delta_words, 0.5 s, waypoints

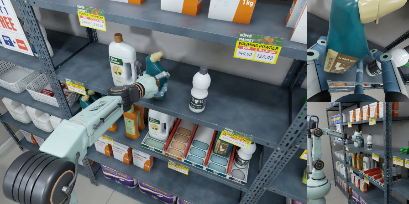R 34 558 725, 58 26 77, 80 -2 -60, 73, tips 0 -81 144, 17 19 147, -20 18 147. Base. Camera 1071, 0 69 72, 100 0 0

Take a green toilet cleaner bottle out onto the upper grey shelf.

R left 2 down 19 away 25 tipaway 1 ccw 1 close 15t500527506i496482495m506480494 B500500500
